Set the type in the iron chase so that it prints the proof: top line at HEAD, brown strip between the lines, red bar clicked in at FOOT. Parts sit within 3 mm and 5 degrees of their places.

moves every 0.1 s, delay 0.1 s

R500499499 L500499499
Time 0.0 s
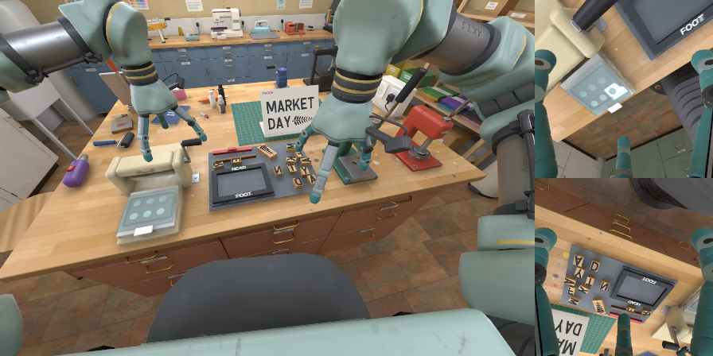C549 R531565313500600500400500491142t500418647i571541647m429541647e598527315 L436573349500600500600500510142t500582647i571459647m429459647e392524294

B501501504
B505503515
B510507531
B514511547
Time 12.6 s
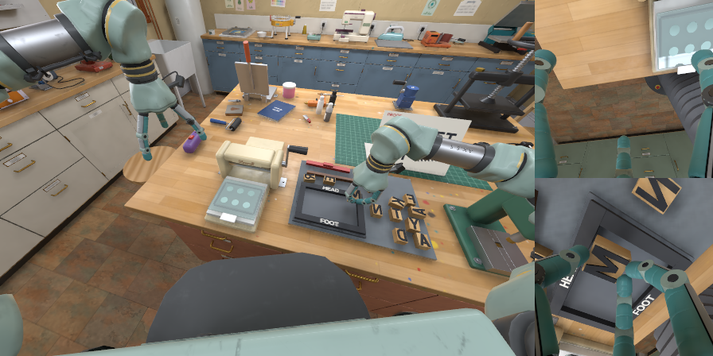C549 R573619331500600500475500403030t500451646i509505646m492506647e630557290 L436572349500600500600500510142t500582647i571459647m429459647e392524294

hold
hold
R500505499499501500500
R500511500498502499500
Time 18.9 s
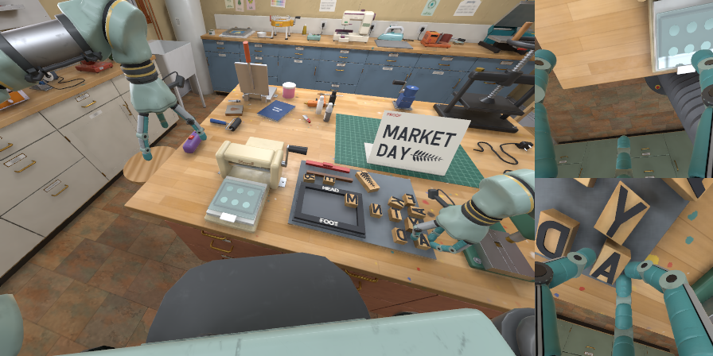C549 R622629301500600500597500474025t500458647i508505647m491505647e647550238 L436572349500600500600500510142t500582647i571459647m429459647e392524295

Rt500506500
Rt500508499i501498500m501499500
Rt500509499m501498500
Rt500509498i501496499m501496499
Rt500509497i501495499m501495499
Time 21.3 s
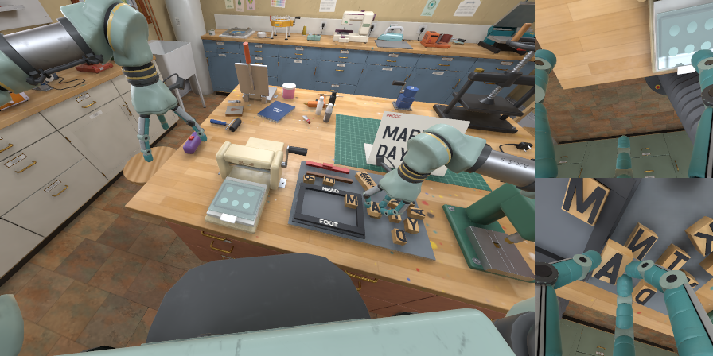C549 R590618323500600500597500474022t500464647i509506647m492506647e639554273 L436574349500600500600500509142t500582647i571459647m429459647e392524294

R442503538e459509562
R453503530
R466502521
R482501511
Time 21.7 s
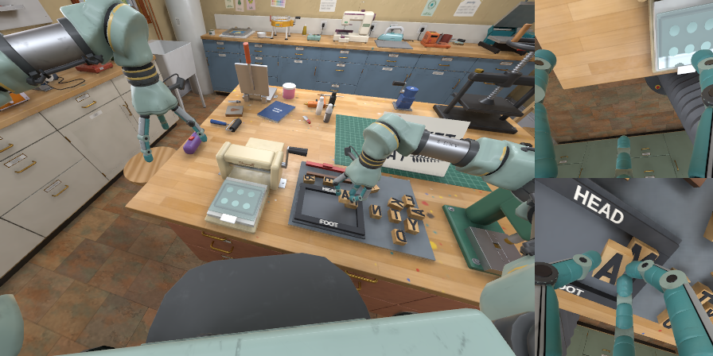C549 R569620337500600500597500474022t500464647i509506647m492506647e627557294 L436574349500600500600500510142t500582647i571459647m429459647e392524294

hold
hold
hold
hold
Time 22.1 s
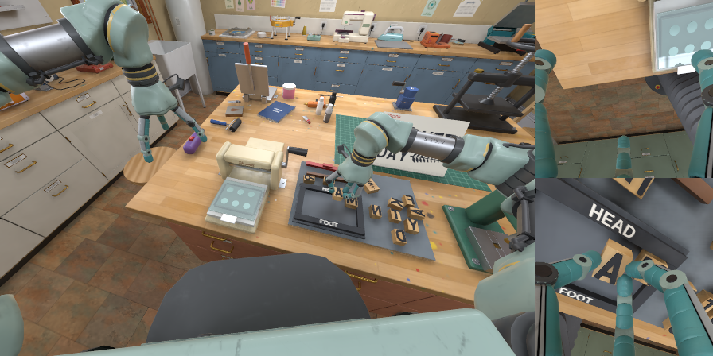C549 R566621339500600500597500474022t500464647i509506647m492506647e623558298 L436574349500600500600500510142t500582647i571459647m429459647e392525294

hold
R499504498501501500500
R499510497502502499500
R499515497
R499515498501502499500
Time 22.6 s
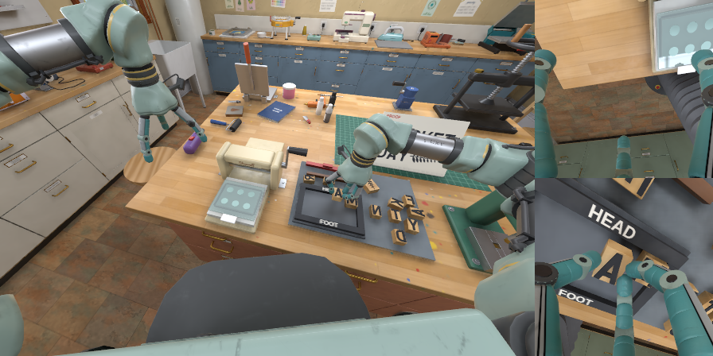C549 R566622339500600501597500474022t500464647i509506647m492506647e623559298 L436574349500600500600500510142t500582647i571459647m429459647e392525294

R499513499
R499509499
R500505499
R500502499
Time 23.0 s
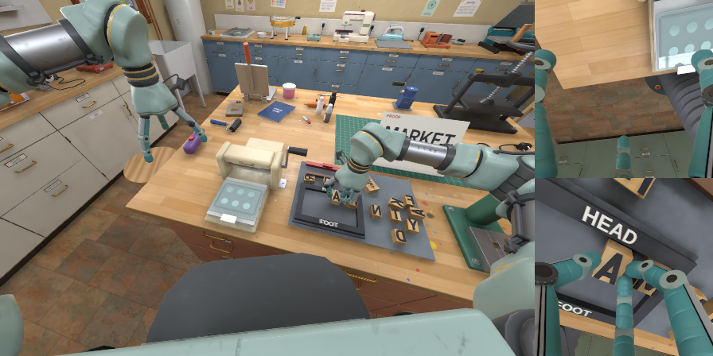C549 R566627339501600502596500472022t500464647i509506647m492506647e623561298 L436574349500600500600500510142t500582647i571459647m429459647e392525294

hold
hold
hold
R499499499t500478500i499499499m500498499
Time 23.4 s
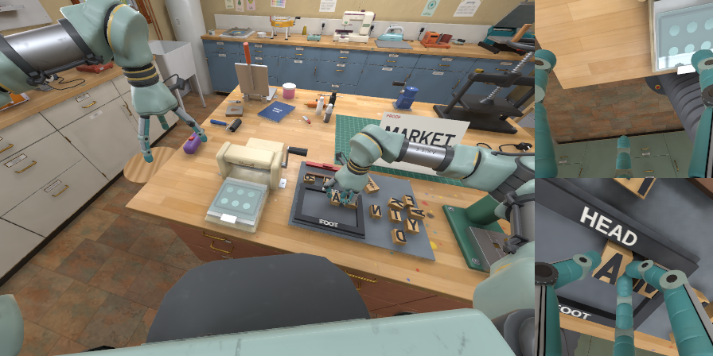C549 R566628339501600502596500472022t500464647i509506647m492506647e623562298 L436574349500600500600500510142t500582647i571459647m429459647e392525294

Rt500472500i499498498
Rt500470499i498498498m499498499
Rt500485498i499500500m499500500
Rt500501499i501501501m500501500
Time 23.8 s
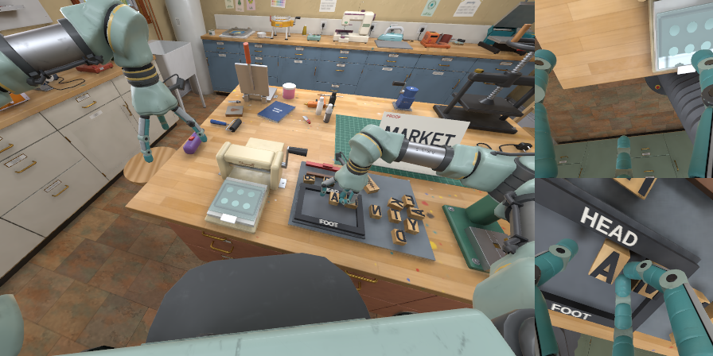C549 R566628339501600502596500472036t500439647i508504645m492504646e623562298 L436574349500600500600500510142t500582647i571459647m429459647e392525294

Rt500508500
Rt500509501m500501501
hold
hold
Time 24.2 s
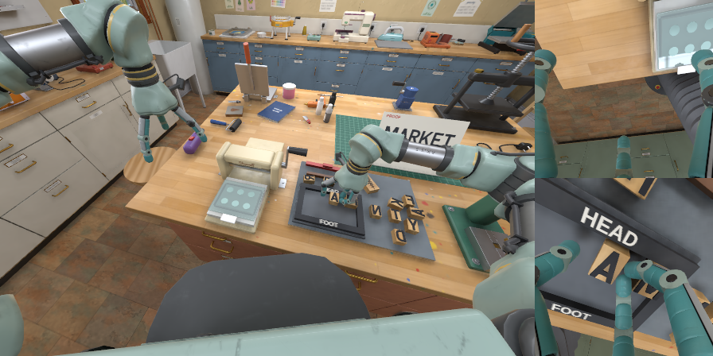C549 R565628339501600502596500472036t500441646i508504646m492505646e623562298 L436574349500600500600500510142t500582647i571459647m429459647e392525294

R501492499
R501485500500499500500
R498480507500497500500
R491480517500495500500
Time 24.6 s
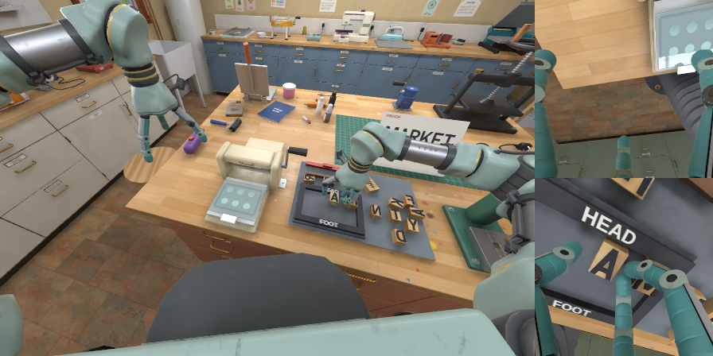C549 R566626339501600502596500472035t500444647i508505646m491505647e623561298 L436574349500600500600500510142t500582647i571459647m429459647e392525294

R482485534499492500500
R475492548499489500500
R471499556499487501500
R471504556500486501500
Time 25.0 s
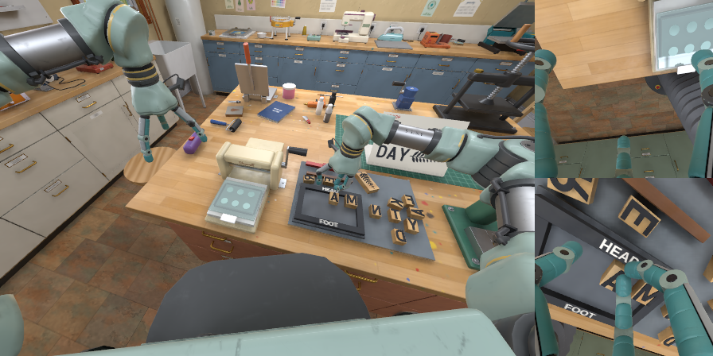C549 R560622351500600500598500482035t500444647i508505646m491505647e616558305 L436574349500600500600500510142t500582647i571459647m429459647e392525294

R476505545500489501500
R483505532500492500500
R491502516
R496500506501498500500
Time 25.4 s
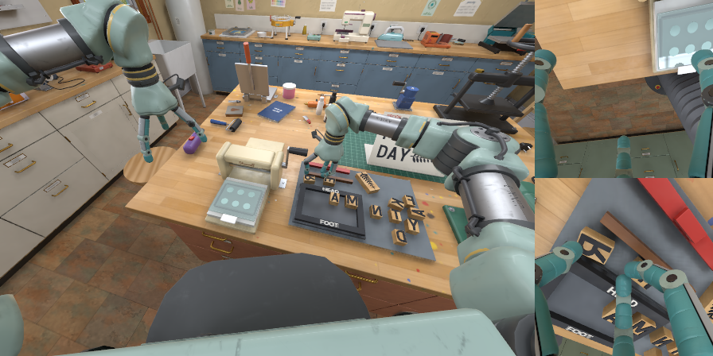C549 R553624366500600499600500494035t500444647i508505646m491505647e603558315 L436574349500600500600500510142t500582647i571459647m429459647e392524294

hold
R500499499
hold
hold
R494504495
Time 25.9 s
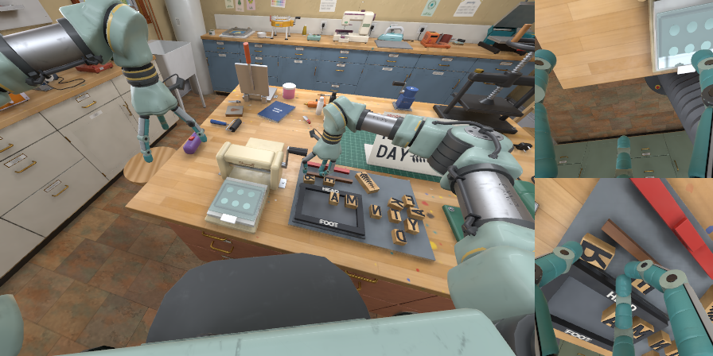C549 R552624367500600500600500495035t500444647i508505646m491505647e601558316 L436574349500600500600500510142t500582647i571459647m429459647e392524294

R489509491500501500500
R488514490
R493514494
R497511497
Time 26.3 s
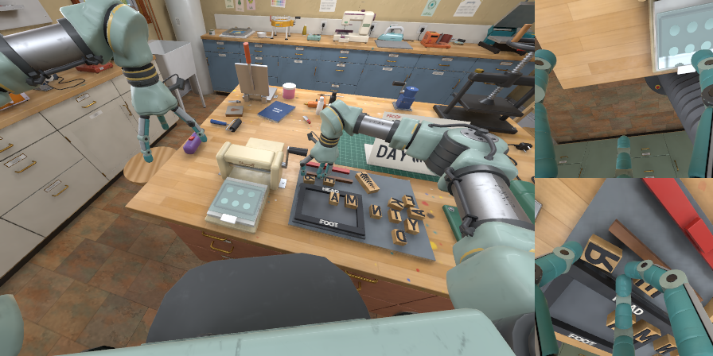C549 R549627365500600500600500494035t500444647i508505646m491505647e600560316 L436574349500600500600500510142t500582647i571459647m429459647e392524294

R499508499
R499504499
hold
hold
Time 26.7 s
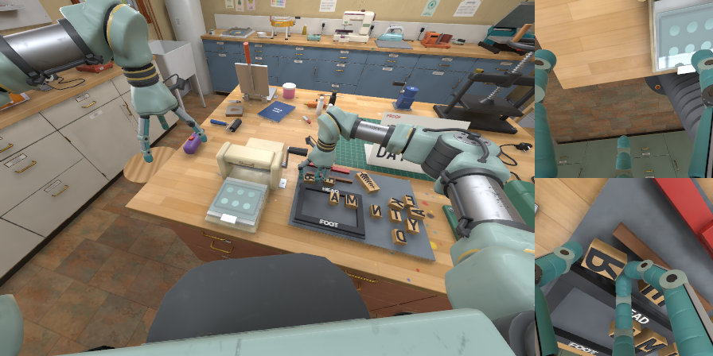C549 R548630365500600500600500494035t500444647i508505646m491505647e600562316 L436574349500600500600500510142t500582647i571459647m429459647e392524294

hold
hold
Rt500507500
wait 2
Rt500505500
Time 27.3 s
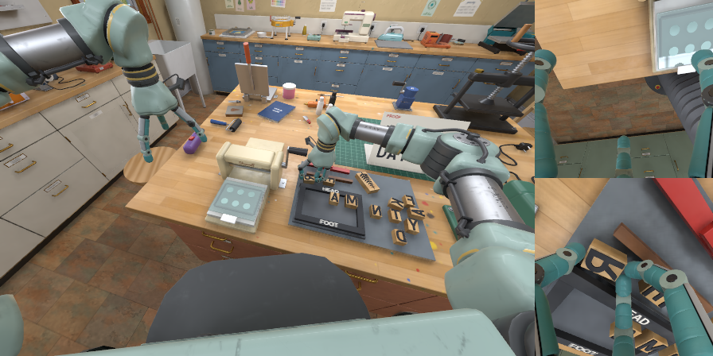C549 R548630365500600500600500494032t500448647i508505646m491505647e600562316 L436574349500600500600500510142t500582647i571459647m429459647e392524294

Rt500506499m501500499
Rt500508499
Rt500508499m501499499
Rt500508499i500498500m500497498
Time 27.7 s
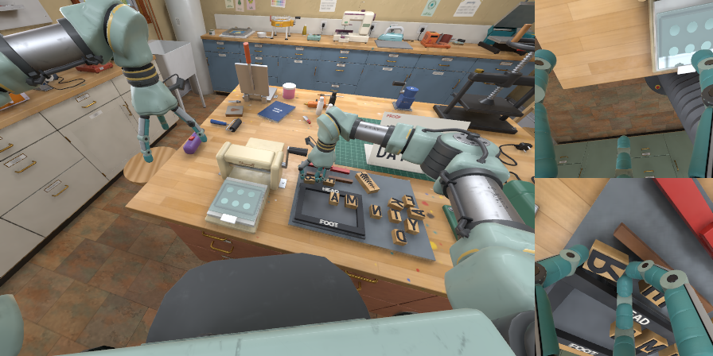C549 R548630365500600500600500494031t500451646i509506647m492506647e600562316 L436574349500600500600500510142t500582647i571459647m429459647e392524294

Ri499496500m500495498
Rt500506500i499494500m500493499
hold
hold
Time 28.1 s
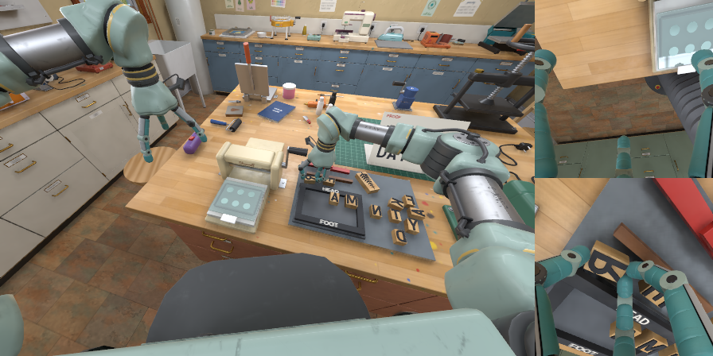C549 R548630365500600500600500494030t500452646i509506647m491506646e600562316 L436574349500600500600500510142t500582647i571459647m429459647e392524294

R510489498
R518480498500501500500
R519472496500505500500
R511472492500511500500
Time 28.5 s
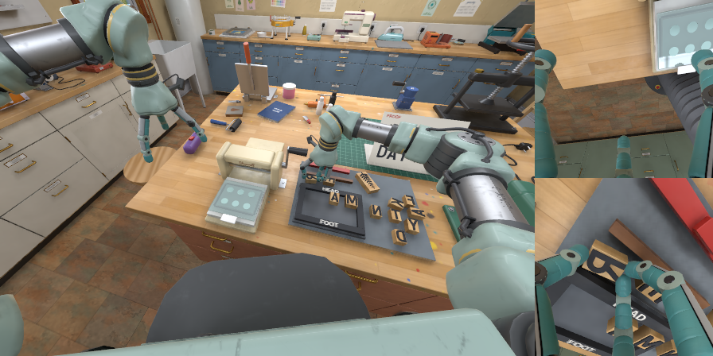C549 R551628364500600500600500494030t500451647i508505648m491505647e602560315 L436574349500600500600500510142t500582647i571459647m429459647e392524294

R503477485500524500500
R499483479500537500500
R498490473500548500500
R498495470500553500500
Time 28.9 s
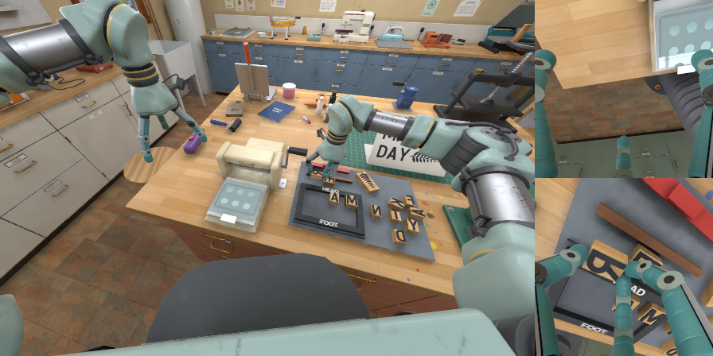C549 R553620361500600500596500472030t500451647i508505648m491505647e606557313 L436574349500600500600500510142t500582647i571459647m429459647e392524294

R499498468500556500500
R499499468500556500500
R499500468500557500500
R498501469500556500500e508520491
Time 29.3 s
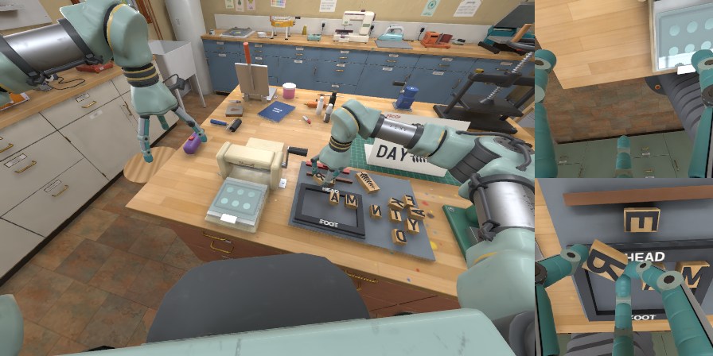C549 R553619352500600501567501426030t500451647i508505648m491505647e611560309 L436574349500600500600500510142t500582647i571459647m429459647e392524294

R498502470499555501500
R498503471499552501500
R499503477499542500500
R499503483500531500500
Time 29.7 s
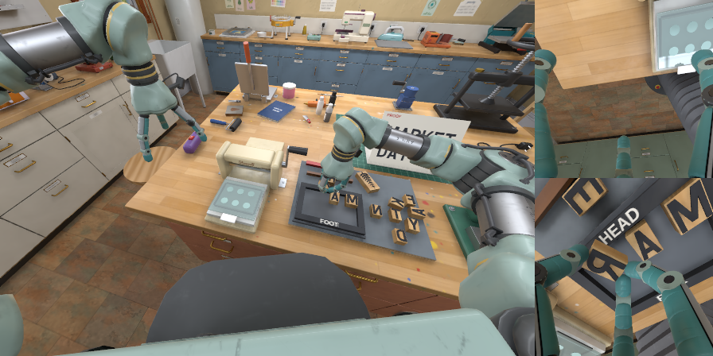C549 R553619341499600501502501400030t500451647i508505648m491505647e614566306 L436573349500600500600500510142t500582647i571459647m429459647e392524294

R499502490500517500500
R499500495
hold
hold
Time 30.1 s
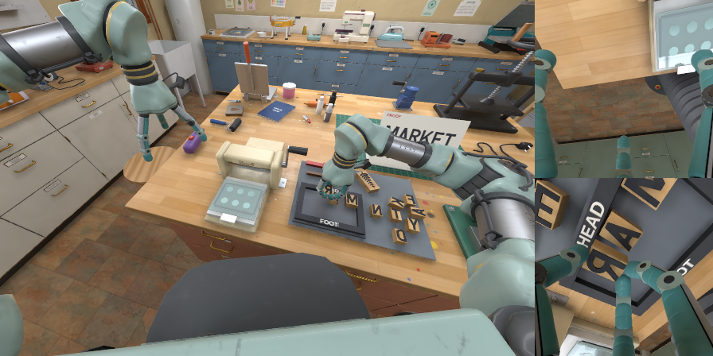C549 R552620337500600501475501403030t500451647i508505648m491505647e615569304 L436573349500600500600500510142t500582647i571459647m429459647e392524294

R498504498498500497500
R497509498497500494500
R497514498
R499515499
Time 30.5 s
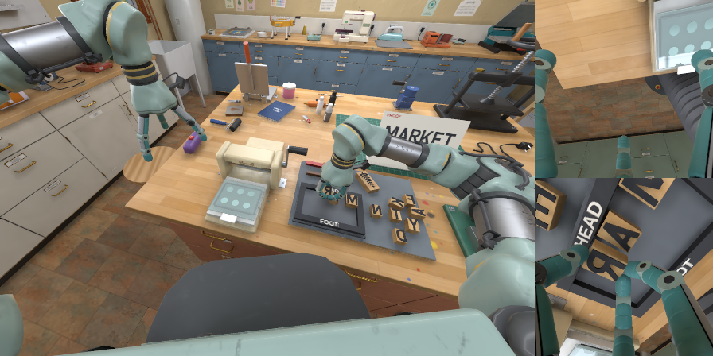C549 R552622337502600499475499403030t500451647i508505648m491505647e613569306 L436573349500600500600500510142t500582647i571459647m429459647e392524294

R501512498
R504509497
R507504497
R511501496
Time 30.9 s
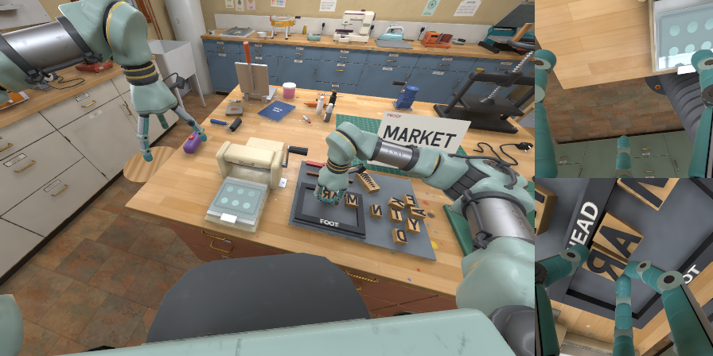C549 R552626337505600498475499403030t500451647i508505648m491505647e612571306 L436573349500600500600500510142t500582647i571459647m429459647e392524294

R514499495
R515499495
R512499495
R508499497
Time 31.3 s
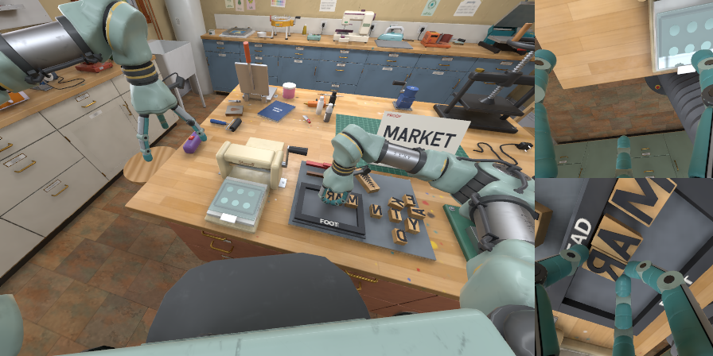C549 R556627336505600498475499403030t500451647i508505648m491505647e616571303 L436573349500600500600500510142t500582647i571459647m429459647e392524294

R504499498
R501499499500500499500
hold
hold
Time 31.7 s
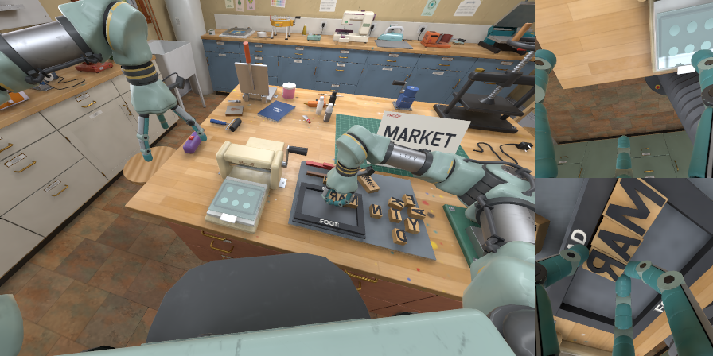C549 R558627335505600498475499403030t500451647i508505648m491505647e617571302 L436573349500600500600500510142t500582647i571459647m429459647e392524294

hold
Rt500491500i501500498m501500500
Rt500485499i502501498m501501499
Rt500479498i504502499m502501499
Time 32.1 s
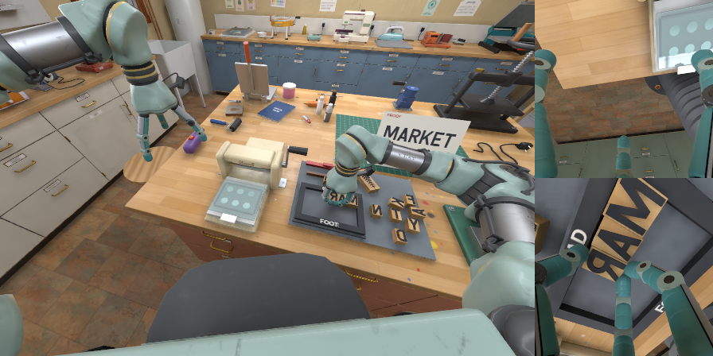C549 R558627335506600498475499403030t500451647i508505648m491505647e617571302 L436573349500600500600500510142t500582647i571459647m429459647e392524294

Rt500491499i501501500m501501500
Rt500504500
Rt500510501i498499500m499500500
Rt500509501
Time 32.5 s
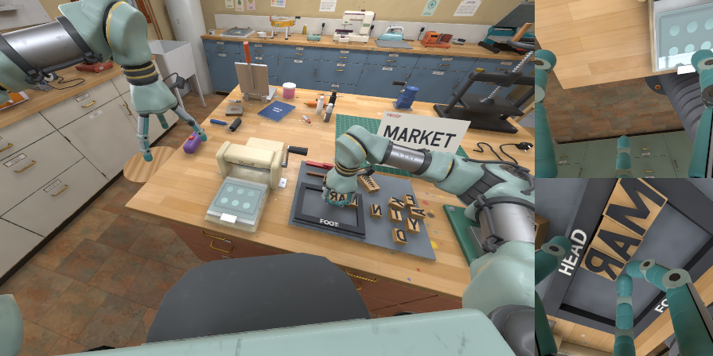C549 R558627335506600498475499403041t500435646i510506646m492506647e617570302 L436573349500600500600500510142t500582647i571459647m429459647e392524294

hold
hold
R500492498
R501485496500498500500
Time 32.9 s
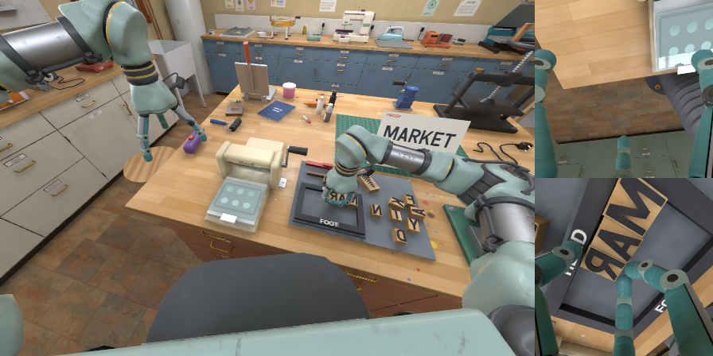C549 R558627335506600498475499403035t500443647i509505646m492505646e617570302 L436573349500600500600500510142t500582647i571459647m429459647e392524294

R511480496500493501500
R524480496500486501500
R545484496500475501500
R561488495500465501500
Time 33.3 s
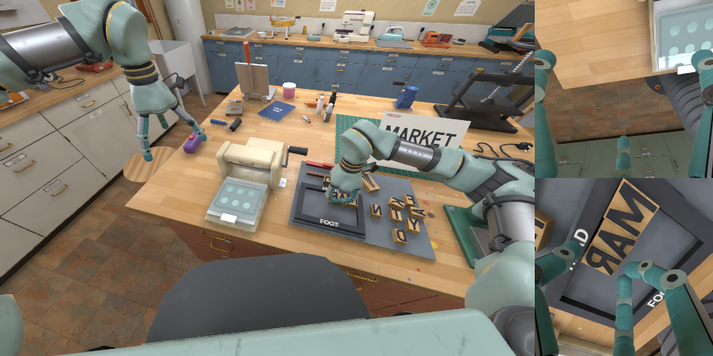C549 R561622334505600498481499402035t500444647i509505646m492505646e620567300 L436573349500600500600500510142t500582647i571459647m429459647e392524294

R573492495500458502500
R578496495500455502500
R580499495500453502500
R579502495500453502500
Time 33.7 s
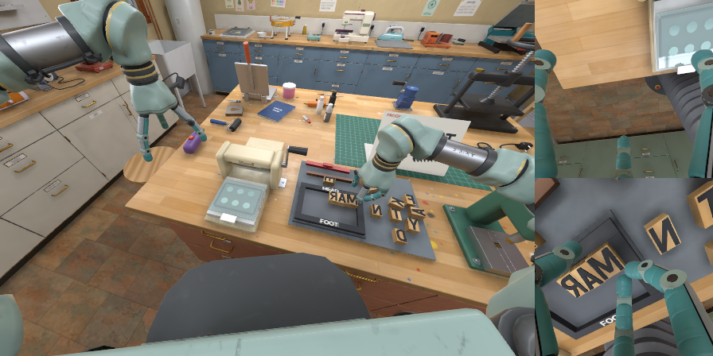C549 R583620334503600500524499403035t500444647i509505646m492505646e633560285 L436573349500600500600500510142t500582647i571459647m429459647e392524294

R577504495499454502500
R572506496499457501500
R558506496499465501500
R542505497500475500500
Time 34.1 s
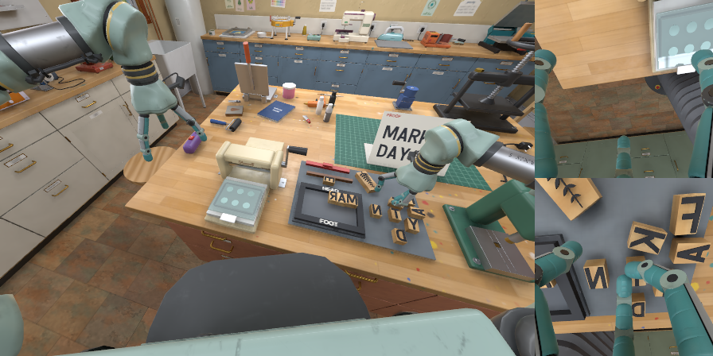C549 R609621333501600500570500428035t500444647i509505646m492505646e641556270 L436573349500600500600500510142t500582647i571459647m429459647e392524294

R522503497500486500500
hold
hold
R499498499
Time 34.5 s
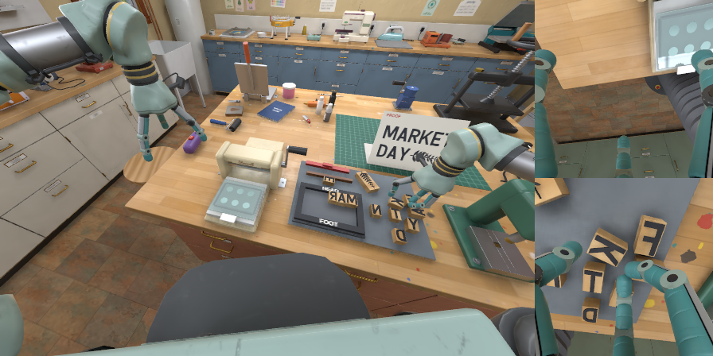C549 R620623332500600500584500446035t500444647i509505646m492505646e642555265 L436573349500600500600500510142t500582647i571459647m429459647e392524294

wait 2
R498503499
R497508499
R497513499
R498514499
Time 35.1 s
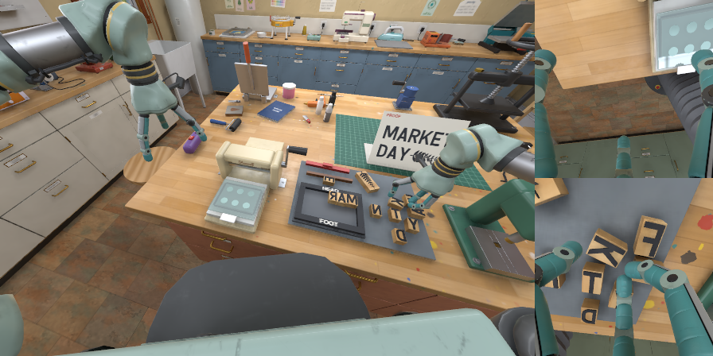C549 R620624332500600500584500446035t500444647i509505646m492505646e642555266 L436573349500600500600500510142t500582647i571459647m429459647e392524294

R499511499
R499508500
hold
R498501500
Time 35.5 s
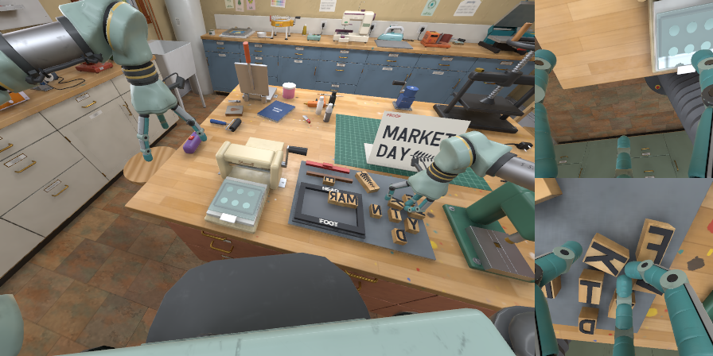C549 R620628332500600500584500446035t500444647i509505646m492505646e642557266 L436573349500600500600500510142t500582647i571459647m429459647e392524294

Ri502500502
R499499499
Ri503500503
Ri502500501
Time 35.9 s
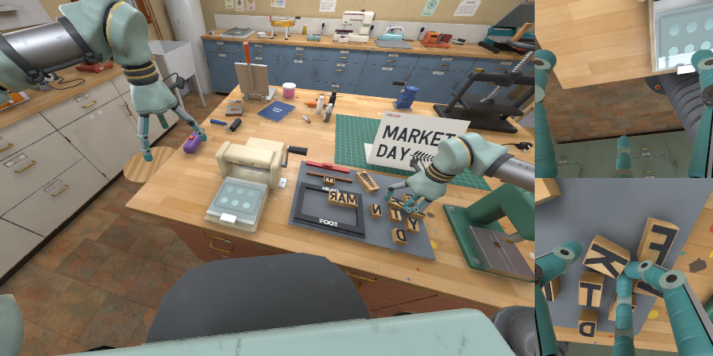C549 R619629332500600500584500446035t500444647i508505647m492505646e642557267 L436573349500600500600500510142t500582647i571459647m429459647e392524294

Rt500508500i501500500
Ri499500498
hold
Rt500504500i498500499
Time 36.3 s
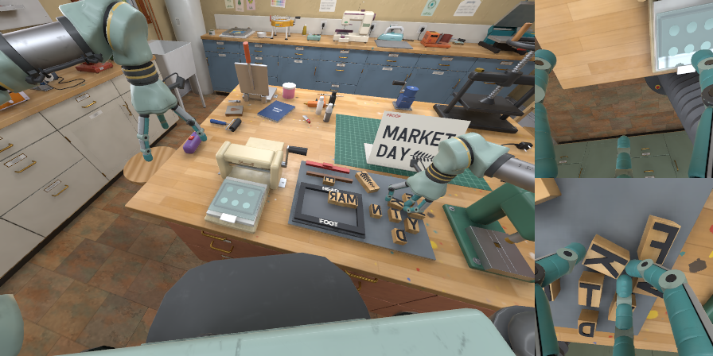C549 R619629332500600500584500446032t500449647i510505648m492505646e642557266 L436573349500600500600500510142t500582647i571459647m429459647e392524294

Rt500505499i498499499m500499501
Rt500506499i497498499m500498501
Rt500506498i497497498m501496501
Ri497495498m501495500
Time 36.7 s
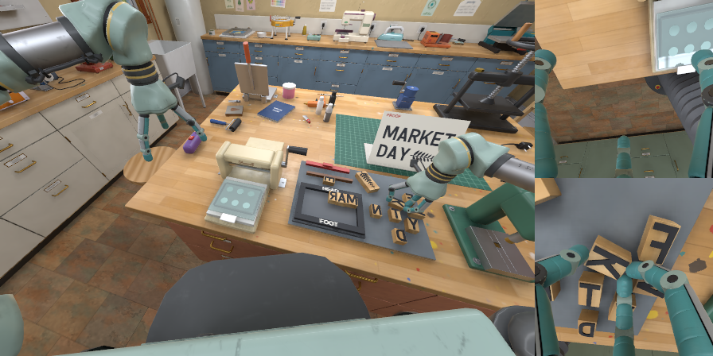C549 R620629332500600500584500446031t500451647i509506647m491506647e642557266 L436573349500600500600500510142t500582647i571459647m429459647e392524294

Ri498494498m502494498
Rt500505500i499493498m502494497
hold
hold
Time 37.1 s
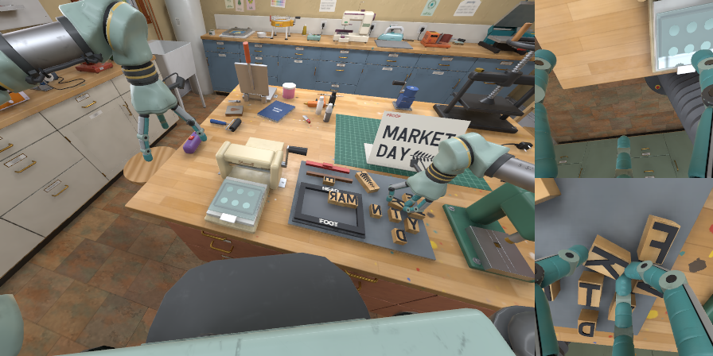C549 R620629332500600500584500446030t500450646i508505646m491504648e642557266 L436573349500600500600500510142t500582647i571459647m429459647e392524294

hold
R499488499
R498479499500501500500
R492471500501504500500
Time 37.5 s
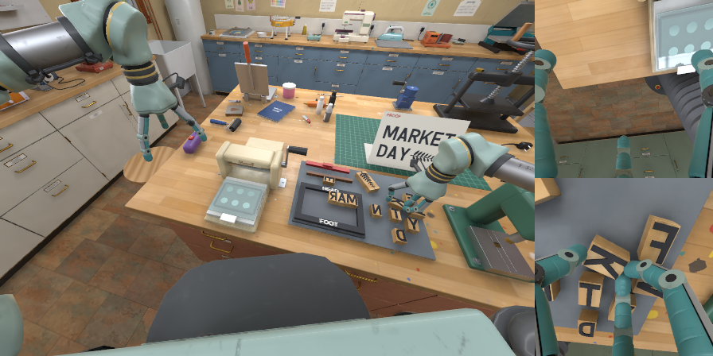C549 R620629332500600500584500446030t500449646i509504646m492503647e642557266 L436573349500600500600500510142t500582647i571459647m429459647e392524294

R483471500500508500500
R465476501500517500500
R448483503500526500500
R432490505500534500500
